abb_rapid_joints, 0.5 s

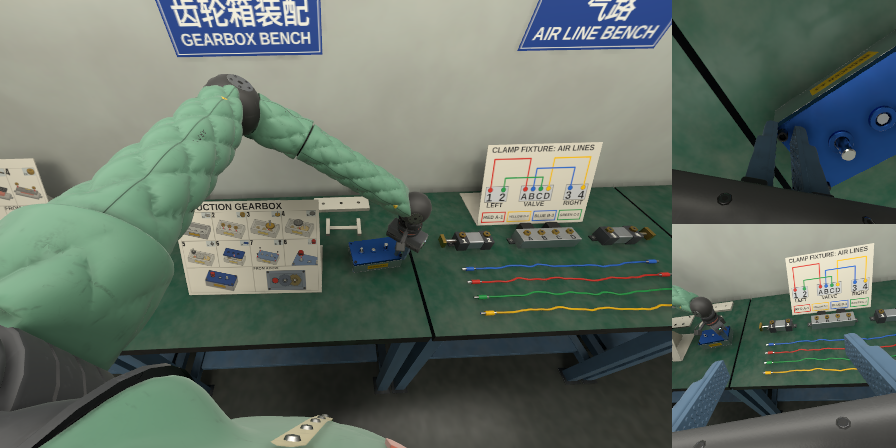R joints -14 46 68 136 -82 92 -10, 421 -582 1372, 77 40 -50, 46 -89 1, 110. L joints 89 18 -122 98 -96 59 -121, 698 -40 888, 0 1 -100, 40 92 0, 14. Torso joints 842. Base. Head 16 47. Camera 137 17 1601, 65 19 -74, 28 -96 0
T_ROB_R: MoveAbsJ [-14.0,45.9,68.2,135.6,-81.6,91.8,-10.4], vmax, fine, tool0;
T_ROB_R: g_MoveTo 110.0;
T_ROB_L: MoveAbsJ [89.2,17.7,-121.7,97.7,-96.1,58.6,-121.3], vmax, fine, tool0;
T_ROB_L: g_MoveTo 14.3;
Set_torso [842.2];
Set_base [0.0,0.0,0.0];
Set_head [16.0,47.0];

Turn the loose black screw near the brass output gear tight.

T_ROB_R: MoveAbsJ [-13.7,46.7,68.4,135.5,-81.3,91.9,-9.7], vmax, fine, tool0;
T_ROB_L: MoveAbsJ [88.2,18.9,-119.3,98.3,-97.1,60.5,-58.4], vmax, fine, tool0;
Set_torso [835.3];
Set_head [15.9,47.0];
